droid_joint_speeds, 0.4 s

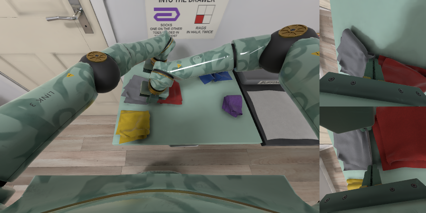R joints 98 10 -114 94 -119 55 -104, 481 51 784, 14 30 -94, 2 -95 -31, 2. L joints 89 -13 -103 26 -130 109 6, 589 44 785, -10 29 -95, -2 -96 -29, 3. Torso joints 253. Base. Head 0 60. Camera 169 0 1270, 50 0 -87, 0 -100 0

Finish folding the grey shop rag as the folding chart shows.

[-0.01, -0.02, 0.00, -0.03, 0.01, 0.00, -0.01, 0.84, 0.00, 0.02, 0.00, 0.03, 0.00, 0.00, 0.01, 0.84, 0.000, 0.000, 0.000, 0.000, 0.00, 0.00]
